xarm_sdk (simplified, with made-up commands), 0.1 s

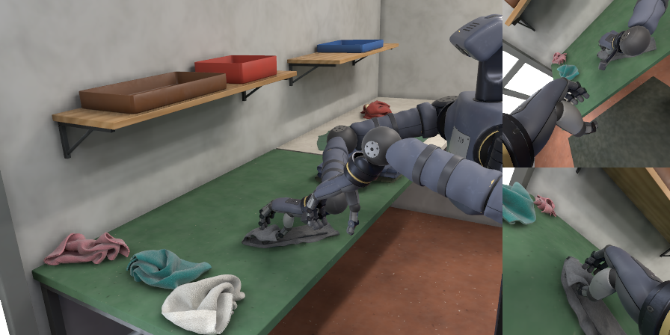R 616 3 40, 43 -22 -87, 78 -40 49, 33, tips 15 22 124, 21 71 125, 4 70 125, -12 71 121, -28 73 110. L 459 289 193, 0 0 -100, -82 58 0, 52, tips 15 -13 124, 21 -80 125, 4 -80 125, -13 -81 122, -27 -83 109. Base. Camera 548 1229 647, 9 -94 -32, -100 -7 -5
right.set_servo_cartesian([616.5, 2.8, 39.9, 150.8, 0.1, 62.9])
right.set_gripper_position(293)
right.move_thumb(15.0, 22.4, 124.2)
right.move_index(20.8, 70.6, 125.1)
right.move_middle(4.5, 70.4, 124.8)
right.move_ring(-12.4, 71.4, 121.5)
right.move_little(-27.8, 73.4, 109.5)
left.set_servo_cartesian([459.1, 288.6, 192.7, -179.9, 0.0, -125.3])
left.set_gripper_position(457)
left.move_thumb(14.7, -13.3, 124.0)
left.move_index(21.4, -79.9, 125.0)
left.move_middle(3.9, -80.0, 125.0)
left.move_ring(-12.6, -81.0, 121.6)
left.move_little(-27.1, -83.1, 109.2)
base.move(0.0, 0.0, 0.0)

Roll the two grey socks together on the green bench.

right.set_servo_cartesian([610.6, 6.0, 39.7, 153.7, 0.1, 62.9])
right.set_gripper_position(294)
right.move_thumb(15.3, 22.1, 124.2)
right.move_index(20.9, 70.8, 124.8)
right.move_middle(4.5, 70.5, 124.8)
right.move_ring(-12.3, 71.0, 121.4)
right.move_little(-27.7, 73.6, 109.5)
left.set_servo_cartesian([459.4, 288.7, 192.9, -179.9, 0.0, -125.3])
left.set_gripper_position(459)
left.move_thumb(14.8, -13.5, 124.0)
left.move_index(21.3, -79.6, 125.0)
left.move_middle(3.9, -79.2, 125.0)
left.move_ring(-12.6, -81.1, 121.6)
left.move_little(-27.0, -83.1, 109.2)
base.move(0.1, 0.0, 0.0)
